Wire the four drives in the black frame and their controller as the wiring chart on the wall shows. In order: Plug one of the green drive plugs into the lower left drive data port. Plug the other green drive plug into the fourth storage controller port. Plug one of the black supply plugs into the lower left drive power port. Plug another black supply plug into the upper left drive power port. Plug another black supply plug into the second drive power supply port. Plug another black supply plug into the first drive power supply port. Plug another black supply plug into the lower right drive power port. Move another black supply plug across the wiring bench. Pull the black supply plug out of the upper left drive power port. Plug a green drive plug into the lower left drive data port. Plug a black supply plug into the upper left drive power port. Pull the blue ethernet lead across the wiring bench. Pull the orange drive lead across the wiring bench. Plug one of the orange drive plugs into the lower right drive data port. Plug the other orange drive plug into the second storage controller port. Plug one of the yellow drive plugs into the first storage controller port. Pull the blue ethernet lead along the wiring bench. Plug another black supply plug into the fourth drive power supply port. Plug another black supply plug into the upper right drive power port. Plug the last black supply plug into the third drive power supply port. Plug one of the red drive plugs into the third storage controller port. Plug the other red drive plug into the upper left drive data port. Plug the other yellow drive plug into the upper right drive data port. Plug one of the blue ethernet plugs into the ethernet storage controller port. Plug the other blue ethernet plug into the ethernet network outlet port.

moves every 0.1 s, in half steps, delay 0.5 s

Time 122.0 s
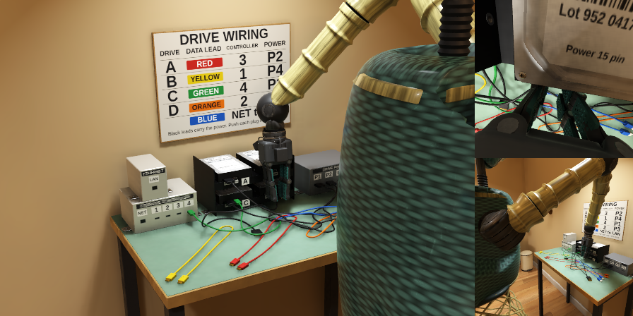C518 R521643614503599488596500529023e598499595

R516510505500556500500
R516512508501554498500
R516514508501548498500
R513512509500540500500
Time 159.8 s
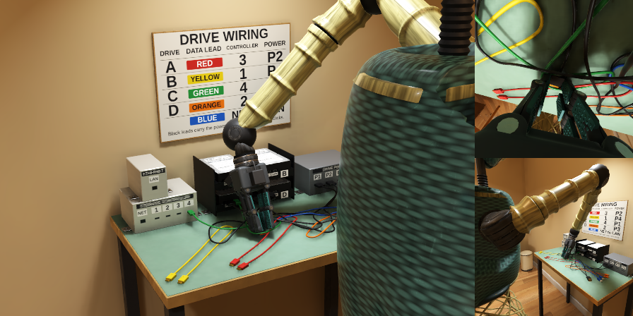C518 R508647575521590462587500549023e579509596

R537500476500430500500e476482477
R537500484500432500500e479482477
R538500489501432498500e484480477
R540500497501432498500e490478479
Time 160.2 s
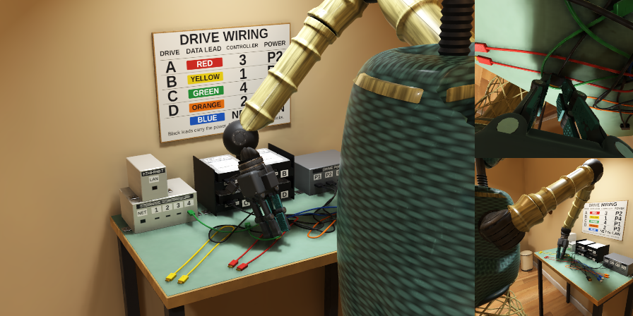C518 R516645562535590475560500580023e575503591

R542502508500432500500e499478483
R544502517500432500500e508478488
R540504519500442500500
R531506518500456500500
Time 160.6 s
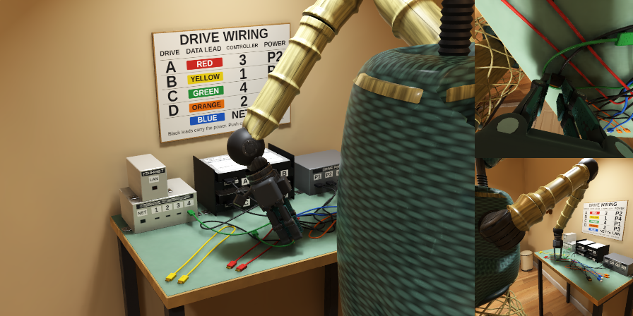C518 R525645557543590495511500599023e570500586

R518506512500470500500
R512506508500480500500
R505504503501488498500
R502502501
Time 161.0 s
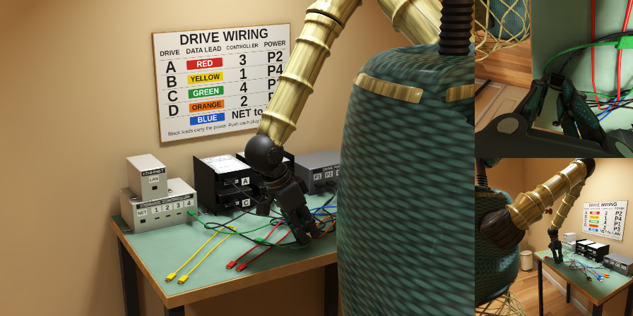C518 R534646558540590518460500592023e570495583

R500500500500500500500
hold
hold
hold
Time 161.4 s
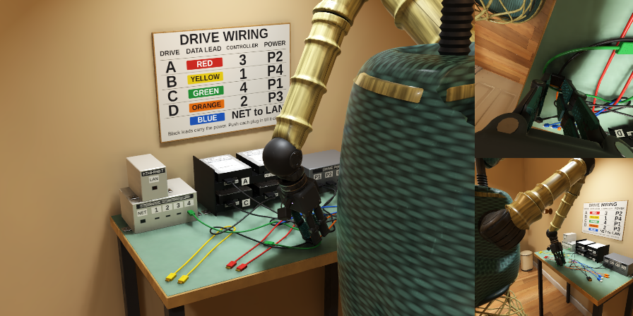C518 R538647561534590527438500579023e571493582

R491486492500504500500e506496499
R492476487500508500500e514488497
R523478498500512500500e534484503
R556486513500518500500e554484512
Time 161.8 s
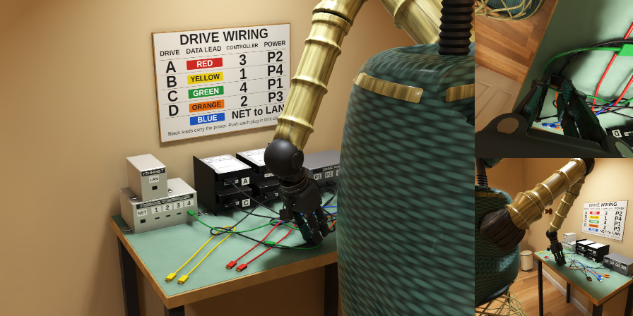C518 R539647562534590528437500578023e570493581

R575498520499520502500e562490519
R577506521498516499500e556496520
R560512518499512497500e540502516
R543516514501508498500e523508513
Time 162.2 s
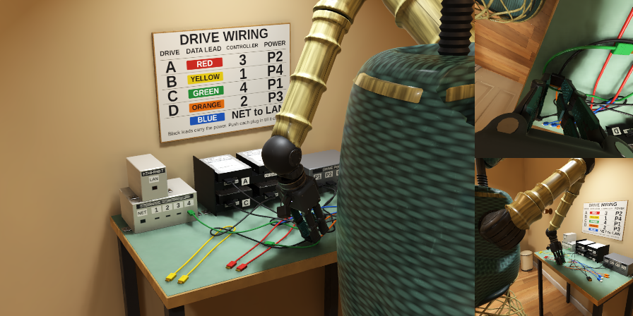C518 R538645560535590527439500579023e571492581

R528518509
R514516504
R506508502
hold
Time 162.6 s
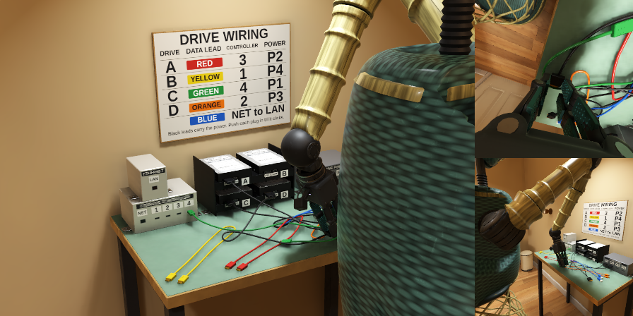C518 R552644564537590522450500586023e584490584

hold
hold
R498504499
R498508499500502500500
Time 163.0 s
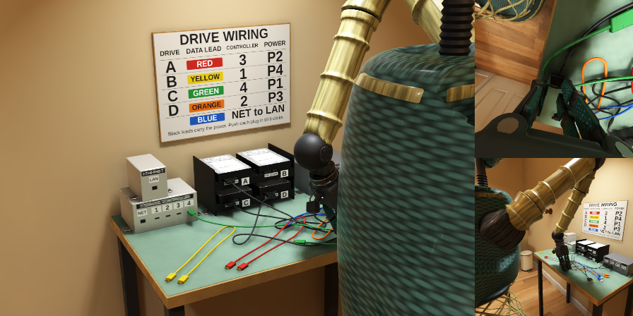C518 R559648566539590521453500588023e586492587

R500510500
R500508500500500500510
R500502500500500500507
R500500500
